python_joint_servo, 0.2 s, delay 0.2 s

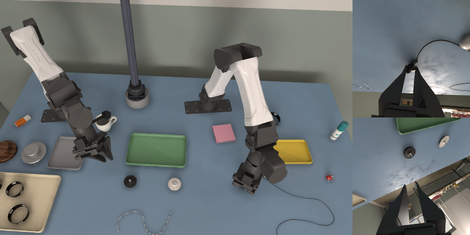R joints 35 -7 116 32 93 38, 353 -76 136, 56 31 -77, -3 93 36, 23. L joints -14 18 109 37 72 -46, 426 369 15, 34 -24 -91, 56 83 -1, 19. Camera 767 114 882, -60 4 -80, 7 100 0
right.servo_j([0.606, -0.126, 2.016, 0.560, 1.632, 0.665])
right.gripper.move(0.023)
left.servo_j([-0.251, 0.306, 1.902, 0.649, 1.249, -0.802])
left.gripper.move(0.019)

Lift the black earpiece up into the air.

right.servo_j([0.858, 0.109, 1.855, 0.478, 1.823, 0.926])
left.servo_j([-0.177, 0.315, 1.771, 0.714, 1.145, -0.461])
left.gripper.move(0.016)
